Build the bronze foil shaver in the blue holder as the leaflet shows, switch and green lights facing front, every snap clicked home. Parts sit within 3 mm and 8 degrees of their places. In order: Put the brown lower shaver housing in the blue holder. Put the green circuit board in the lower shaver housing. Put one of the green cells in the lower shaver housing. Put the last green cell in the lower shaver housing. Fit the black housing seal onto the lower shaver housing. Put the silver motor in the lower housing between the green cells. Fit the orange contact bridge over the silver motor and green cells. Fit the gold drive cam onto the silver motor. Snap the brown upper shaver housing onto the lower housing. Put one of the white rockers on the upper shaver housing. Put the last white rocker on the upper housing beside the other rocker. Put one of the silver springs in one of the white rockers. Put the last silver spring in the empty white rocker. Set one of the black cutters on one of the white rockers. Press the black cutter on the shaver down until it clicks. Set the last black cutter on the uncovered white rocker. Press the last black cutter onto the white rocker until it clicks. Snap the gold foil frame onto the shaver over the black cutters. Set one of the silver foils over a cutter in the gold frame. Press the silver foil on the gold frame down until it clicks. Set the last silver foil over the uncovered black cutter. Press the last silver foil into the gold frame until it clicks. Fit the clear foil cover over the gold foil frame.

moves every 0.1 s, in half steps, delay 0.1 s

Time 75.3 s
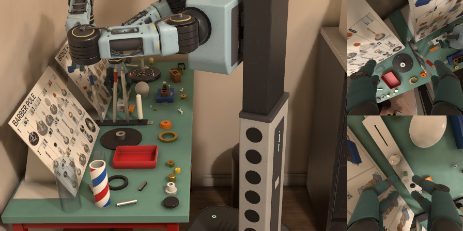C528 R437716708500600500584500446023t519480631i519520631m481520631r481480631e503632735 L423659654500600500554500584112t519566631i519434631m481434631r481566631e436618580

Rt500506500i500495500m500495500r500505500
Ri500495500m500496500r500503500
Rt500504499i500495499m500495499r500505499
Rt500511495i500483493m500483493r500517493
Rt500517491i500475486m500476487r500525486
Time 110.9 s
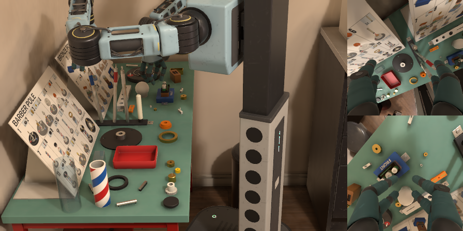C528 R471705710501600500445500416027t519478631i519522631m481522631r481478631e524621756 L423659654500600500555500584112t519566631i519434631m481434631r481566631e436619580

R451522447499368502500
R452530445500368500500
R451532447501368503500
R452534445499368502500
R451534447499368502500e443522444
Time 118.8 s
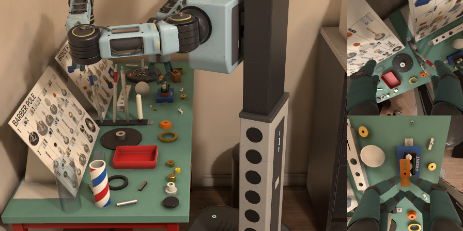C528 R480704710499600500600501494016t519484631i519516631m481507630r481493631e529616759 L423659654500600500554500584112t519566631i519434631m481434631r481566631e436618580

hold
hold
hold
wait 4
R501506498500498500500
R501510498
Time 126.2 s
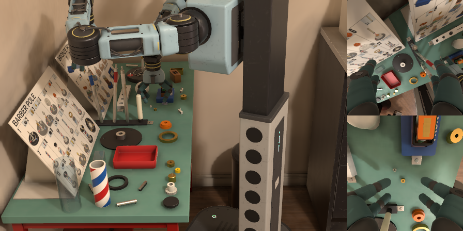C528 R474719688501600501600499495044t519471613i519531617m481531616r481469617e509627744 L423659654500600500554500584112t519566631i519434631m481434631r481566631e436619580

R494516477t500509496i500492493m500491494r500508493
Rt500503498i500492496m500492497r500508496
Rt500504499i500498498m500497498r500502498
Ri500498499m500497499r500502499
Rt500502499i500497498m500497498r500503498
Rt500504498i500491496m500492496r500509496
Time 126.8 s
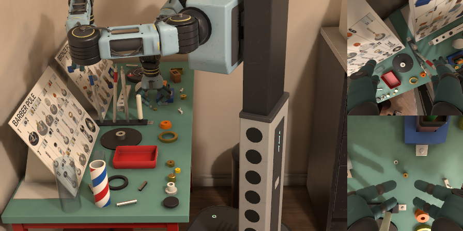C528 R473721685500600500600500495027t519479609i519523609m481521609r481477609e508629742 L423659654500600500554500584112t519566631i519434631m481434631r481566631e436619580

Rt500502500i500497499m500498499r500503499
Rt500505498i500494497m500494497r500506497
Rt500498501i500502502m500503502r500498502
Rt500498501
hold
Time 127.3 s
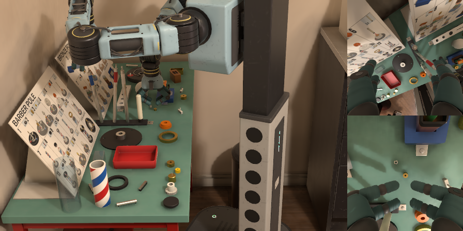C528 R473721685500600500600500495019t519482608i519517607m481517607r481483607e508629742 L423659654500600500554500584112t519566631i519434631m481434631r481566631e436619580

Ri500502501r500498501
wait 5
R503518499
R504536501
R504548501
R504546501
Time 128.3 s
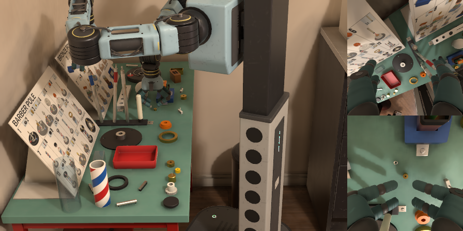C528 R473723685500600500600500495023t519480609i519520609m481520609r481480609e508630742 L423659654500600500554500584112t519566631i519434631m481434631r481566631e436619580

R503532499
hold
hold
hold
hold
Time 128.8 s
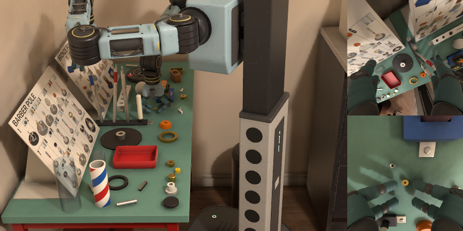C528 R473730685500600500600500495023t519480609i519520609m481520609r481480609e507634740 L423659654500600500554500584112t519566631i519434631m481434631r481566631e436619580

Rt500505500i500495500m500495500r500505500
hold
Rt500505500i500495500r500505500
Rt500505500i500495500m500495500r500505500
Rt500505500i500495500m500495500r500505500
Rt500505500i500495500m500495500r500505500
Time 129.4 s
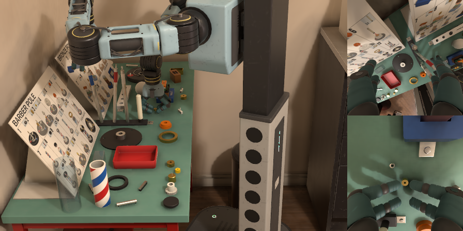C528 R473730685500600500600500495010t519487609i519514609m481514609r481486609e507634740 L423659654500600500554500584112t519566631i519434631m481434631r481566631e436619580

Rt500505500i500495500m500495500r500505500
Rt500505500i500495500m500495500r500505500
Rt500505500i500495500m500495500r500505500
Rt500499500i500500499m500495500r500505500
Rt500502498i500497498m500499499r500501499
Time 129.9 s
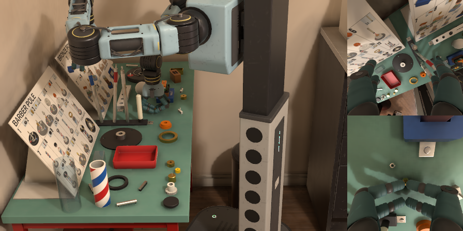C528 R473729685500600500600500495001t519492610i519510610m481507609r481493609e507634740 L423659654500600500554500584112t519566631i519434631m481434631r481566631e436619580

Rt500503497i500494496m500497497r500503497
Rm500497496r500503496
Rt500504497i500494496r500504497
hold
R502492501
R502484501
R502478501e498482503
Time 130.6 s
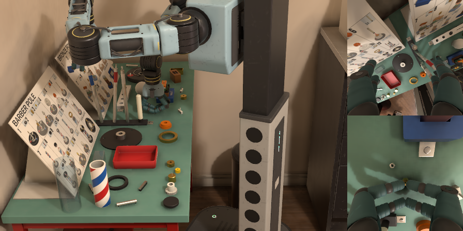C528 R473729685500600500600500495001t519492609i519509609m481506608r481494608e507634741 L423659654500600500554500584112t519566631i519434631m481434631r481566631e436619580

R503476499
R502482501
hold
hold
hold
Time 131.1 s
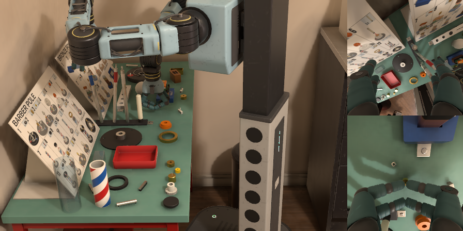C528 R473726685500600500600500495001t519492609i519509609m481506608r481494608e507631741 L423659654500600500554500584112t519566631i519434631m481434631r481566631e436619580

R501498498
hold
R506490506
R510478521
R515458543
R521438564
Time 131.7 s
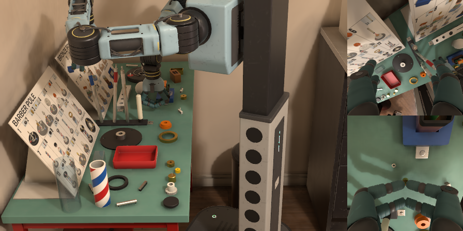C528 R474723688500600500600500495001t519492609i519510610m481506608r481494608e509629744 L423659654500600500554500584112t519566631i519434631m481434631r481566631e436619580

R527422580
R530416589
R534430591
R532456590
R530482579
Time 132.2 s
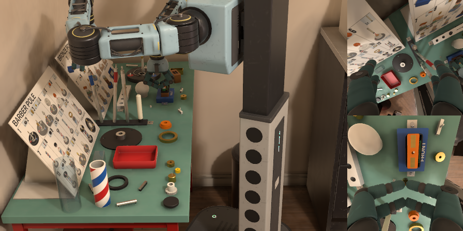C528 R479709705499600500600501495001t519492609i519510610m481506608r481494608e524619756 L423659654500600500554500584112t519566631i519434631m481434631r481566631e436619580

R523496563
R515502543
R509502523
R503500509500500500500
hold
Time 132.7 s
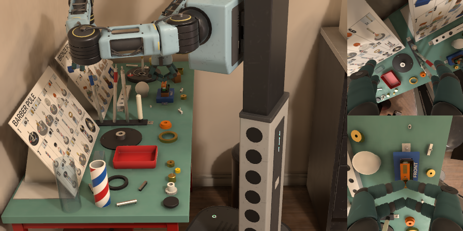C528 R482709713500600500600500495001t519492609i519510610m481506608r481494608e532619760 L423659654500600500554500584112t519566631i519434631m481434631r481566631e436619580

hold
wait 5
R503506499
R503512499
R503514499e491502496
R500512500
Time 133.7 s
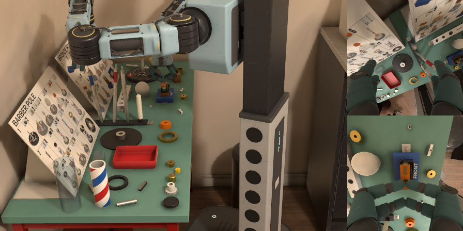C528 R482710714500600500600500495001t519492609i519510610m481506608r481494608e531619760 L423659654500600500554500584112t519566631i519434631m481434631r481566631e436619580

R500510500
R503510499
R503510499
R503508499
R501506498
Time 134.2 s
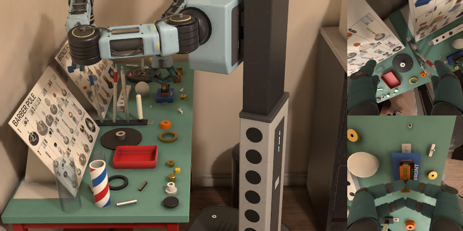C528 R482712714500600500600500495001t519492609i519510610m481506608r481494608e531619759 L423659654500600500554500584112t519566631i519434631m481434631r481566631e436619580

hold
hold
Rt500503499i500493495r500503498
hold
hold
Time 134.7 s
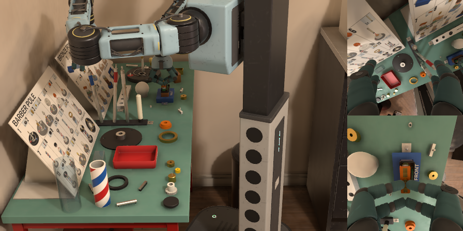C528 R482713714500600500600500495001t519492609i519509609m481506608r481494608e530620759 L423659654500600500554500584112t519566631i519434631m481434631r481566631e436619580

hold
Ri500495497m500498499r500502499
Rt500501499i500499499m500499499r500501499
Rt500499500i500501500m500501500r500499500
Rt500496500i500504500m500504500r500496500
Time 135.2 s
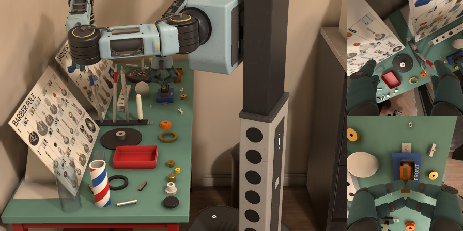C528 R482713714500600500600500495001t519492609i519510609m481507608r481494608e530620759 L423659654500600500554500584112t519566631i519434631m481434631r481566631e436619580

Rt500494500i500506500m500506500r500494500
Rt500487500i500514500m500511500r500488500
Rt500491500i500509500m500510501
Ri500505500
hold
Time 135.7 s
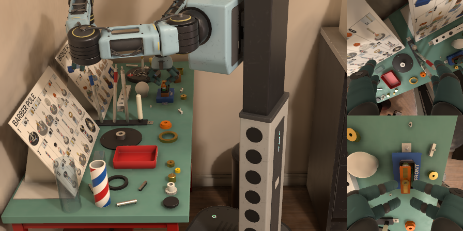C528 R482713714500600500600500495024t519480609i519521609m481517609r481483608e530620759 L423659654500600500554500584112t519566631i519434631m481434631r481566631e436619580

Rr500498501
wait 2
R503498499
R503490499
R503484499
R501484498
hold
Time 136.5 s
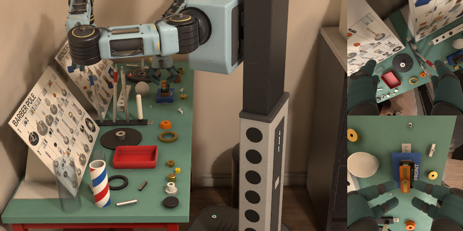C528 R482712714500600500600500495025t519480609i519521609m481519609r481480609e531619760 L423659654500600500554500584112t519566631i519434631m481434631r481566631e436619580

hold
hold
R503496499
R503486499
R503472499
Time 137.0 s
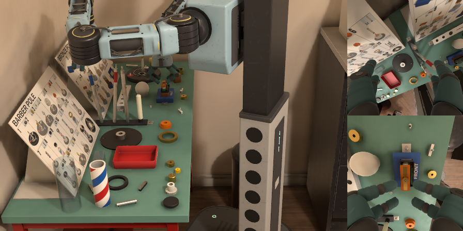C528 R482710714500600500600500495025t519480609i519521609m481519609r481480609e531619760 L423659654500600500554500584112t519566631i519434631m481434631r481566631e436619580

R502466501
R500466500
hold
R501488498
hold
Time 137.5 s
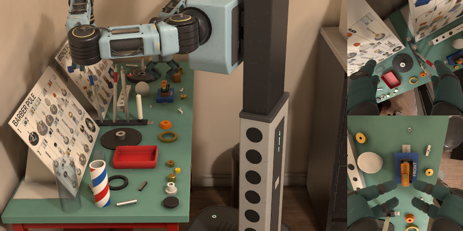C528 R482705714500600500600500495025t519480609i519521609m481519609r481480609e533616760 L423659654500600500554500584112t519566631i519434631m481434631r481566631e436619580

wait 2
Rt500499503i500501503m500502503r500498503
Rt500489513i500511513m500512513r500489513
Rt500474520i500528521m500529521r500472521
Rt500464518i500539519m500539519r500461519
Rt500466508i500534510m500534510r500466510
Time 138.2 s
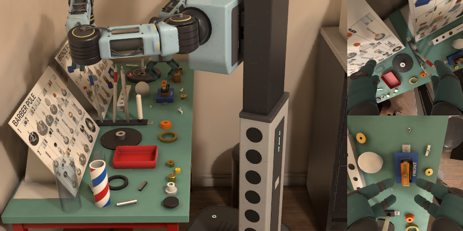C528 R482705714500600500600500495059t519462627i519537625m481537625r481464626e533616760 L423659654500600500554500584112t519566631i519434631m481434631r481566631e436619580

Rt500480502m500521503r500478502
Rt500491499i500510499m500511499r500489499
hold
Rt500499500i500502500m500502500
R503498507500512500500t500512500i500487500m500488500r500512500
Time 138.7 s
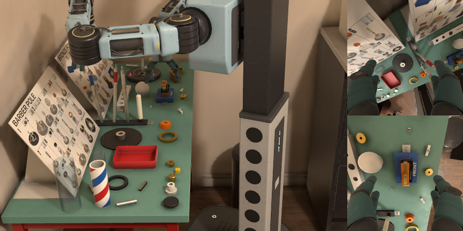C528 R482705714500600500600500495112t519434631i519565631m481566631r481434631e533616760 L423659654500600500554500584112t519566631i519434631m481434631r481566631e436619580

R507496519500532500500i500487500
R511494538500562500500t500511500i500489500m500489500r500511500
R516492556500592500500t500511499i500489499m500490499r500510499e550500516
R521492571500614500500t500512500i500489500m500489500r500511500e557496516
R522492576500624500500t500512500i500488500m500489500r500511500
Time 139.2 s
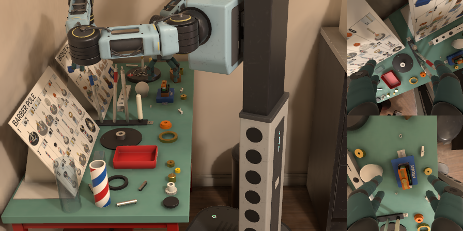C528 R483704718500600500595500469087t519449631i519552631m481552631r481447631e537617762 L423659654500600500554500584112t519566631i519434631m481434631r481566631e436619580

R522494579501628498500t500511500i500488500m500488500r500512500
R521498581501630498500t500505500i500495500m500490500r500510500
R521500581501630498500t500504500i500495500m500496500r500504500
R521500581500630500500i500498500
R522506579500630500500t500508499i500488499m500490499r500510499e550508504
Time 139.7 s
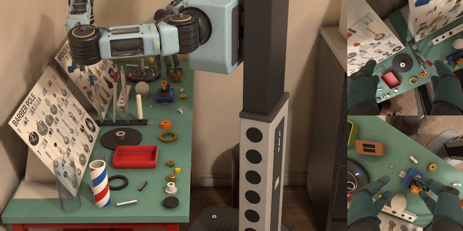C528 R487703736500600500529500404059t519463631i519538631m481538631r481462631e552618765 L423659654500600500554500584112t519566631i519434631m481434631r481566631e436619580

R522512579500632500500t500501500i500499500m500499500r500501500e541506503
R522522579501632498500t500499500i500501500m500499500r500501500e531506501
R522532579501632498500i500503500e524510499
R522536576501624498500e517512499
R521536571502614501500m500501500e514508500
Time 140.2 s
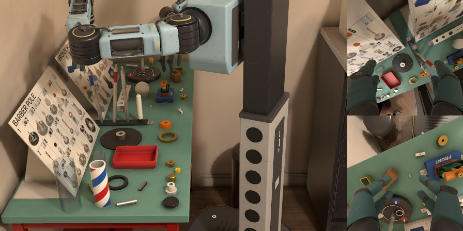C528 R491707752500600499443499418055t519465631i519536631m481535631r481464631e560619765 L423659654500600500554500584112t519566631i519434631m481434631r481566631e436619580

R517530559502596501500e510506499
R514522545502574501500e506510499
R509514527500550500500e500506500
R505508515
hold
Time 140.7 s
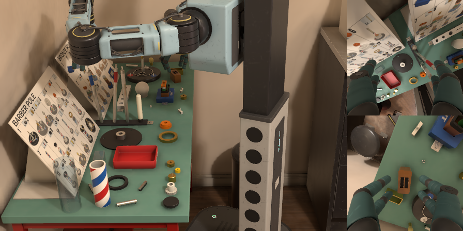C528 R494713762500600499408500460055t519464631i519536631m481536631r481464631e561621765 L423659655500600500554500584112t519566631i519434631m481434631r481566631e436619580

hold
R501498498
hold
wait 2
R501510496501502498500
R501522496
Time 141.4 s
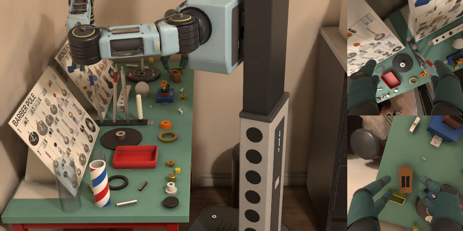C528 R494713763500600499407500465055t519464631i519536631m481536631r481464631e561621765 L423659655500600500554500584112t519566631i519434631m481434631r481566631e436619580

R501532496
R501534496
R502532497
R501526498
R501518498502500501500
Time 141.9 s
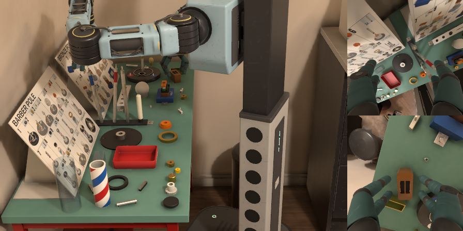C528 R494720762501600500406501465055t519464631i519536631m481536631r481464631e558623765 L423659655500600500554500584112t519566631i519434631m481434631r481566631e436619580

R501508498
hold
hold
hold
Rt500512500i500488500m500488500r500512500
hold
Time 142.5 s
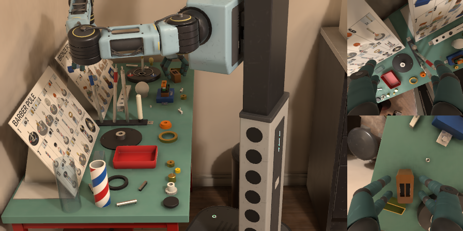C528 R494721762500600500406500465055t519464631i519536631m481536631r481464631e557623765 L423659655500600500554500584112t519566631i519434631m481434631r481566631e436619580

Rt500512500i500488500m500488500r500512500
Rt500504499i500493499m500493498r500507498
Rt500515495i500478492m500477492r500523492
Rt500505499i500492498m500492498r500508498
Rt500514496i500480493m500479493r500521493
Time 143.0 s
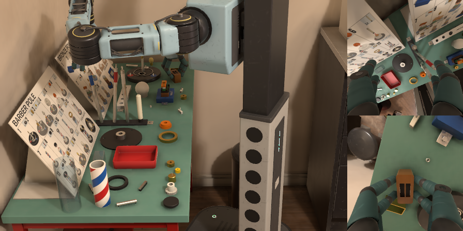C528 R494721762500600500406500465027t519478630i519522630m481522630r481478630e557623765 L423659655500600500554500584112t519566631i519434631m481434631r481566631e436619580

Rt500523490i500466483m500466483r500534483
Rt500526488i500463479m500462479r500538479
Rt500523490i500465482m500465482r500535482
R501492498t500521492i500468484m500467484r500532484
R501480498t500519492i500469485m500469485r500530485
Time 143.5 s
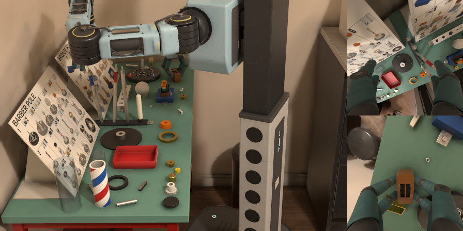C528 R494721762500600500406500465025t519480630i519521630m481521630r481480630e557623765 L423659655500600500554500584112t519566631i519434631m481434631r481566631e436619580

R501470498t500519493i500470486m500470486r500529486
R501466498t500518493i500471487m500471487r500528487
R501472498
R501482498i500472487m500472487
hold
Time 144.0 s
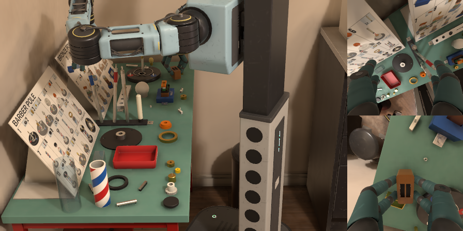C528 R494716762500600500406500465025t519480630i519521630m481521630r481479630e560622765 L423659655500600500554500584112t519566631i519434631m481434631r481566631e436619580

hold
hold
R496486481500506500500
R491472458500512500500
R483454427500518500500
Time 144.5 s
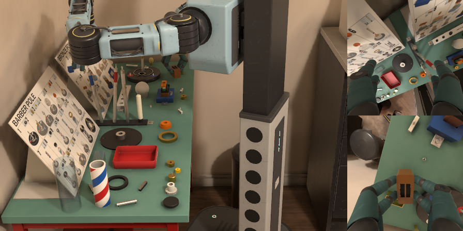C528 R493714760500600500405500467025t519480630i519521630m481521630r481479630e560621765 L423659655500600500554500584112t519566631i519434631m481434631r481566631e436619580

R477440404500524500500
R475432388500528500500e470480502
R472428382500530500500e461476498
R472438374500532500500e442478498
R472452372498534499500e430486495
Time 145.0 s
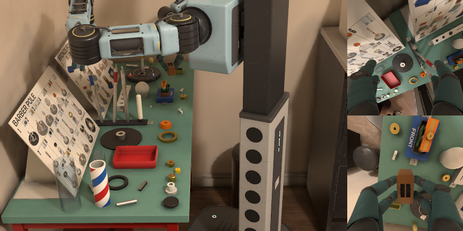C528 R488702740500600501401500485025t519480630i519521630m481521630r481479630e554618765 L423659654500600500554500584112t519566631i519434631m481434631r481566631e436619580

R473470377497532501500e418486490
R477484389497528501500t500517494r500527488e421492486
R484500415497520501500e437500487
R490514443499514502500
R495514471
